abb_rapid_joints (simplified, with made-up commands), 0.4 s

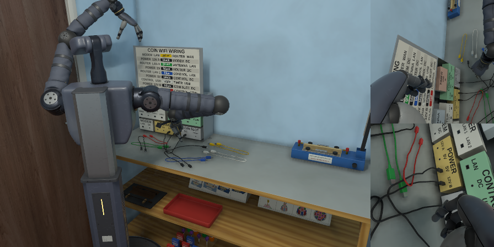R joints 6 83 -40 136 17 -58 48, 394 -342 863, 11 -32 -94, 95 31 0, 43, tips 15 7 124, 15 87 125, 6 44 74, -10 41 66, -21 39 59. L joints 143 -3 -85 43 -47 96 156, 423 -93 1450, 15 16 -97, -13 98 15, 96, tips 15 12 123, 21 -106 124, 4 -106 125, -13 -107 122, -28 -104 102. Torso joints 702. Base. Camera -1350 -373 1599, 94 -1 -35, -2 -100 -3
T_ROB_R: MoveAbsJ [5.8,82.9,-39.5,136.5,16.8,-57.9,48.1], v10, fine, tool0;
T_ROB_R: g_MoveTo 43.0;
T_ROB_R: Set_thumb [15.0,7.2,124.1];
T_ROB_R: Set_index [14.7,86.5,125.4];
T_ROB_R: Set_middle [6.5,43.9,74.5];
T_ROB_R: Set_ring [-10.1,40.6,65.8];
T_ROB_R: Set_little [-21.3,39.3,59.3];
T_ROB_L: MoveAbsJ [142.6,-3.2,-84.9,42.5,-46.8,96.2,156.4], v10, fine, tool0;
T_ROB_L: g_MoveTo 96.0;
T_ROB_L: Set_thumb [15.1,12.0,123.1];
T_ROB_L: Set_index [21.1,-105.7,124.2];
T_ROB_L: Set_middle [4.0,-106.2,125.3];
T_ROB_L: Set_ring [-12.5,-106.9,121.6];
T_ROB_L: Set_little [-28.1,-104.4,102.2];
Set_torso [702.2];
Set_base [0.0,0.0,0.0];

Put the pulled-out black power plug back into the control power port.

T_ROB_R: MoveAbsJ [6.7,83.3,-38.7,133.3,18.3,-58.5,47.7], v80, fine, tool0;
T_ROB_R: g_MoveTo 18.3;
T_ROB_R: Set_thumb [14.9,24.9,124.2];
T_ROB_R: Set_index [14.7,67.6,125.5];
T_ROB_R: Set_middle [6.5,43.9,74.6];
T_ROB_R: Set_ring [-10.2,40.7,65.4];
T_ROB_R: Set_little [-21.5,39.7,58.9];
T_ROB_L: Set_thumb [15.0,12.0,123.1];
T_ROB_L: Set_index [21.1,-105.6,124.2];
Set_base [-0.1,0.0,0.0];
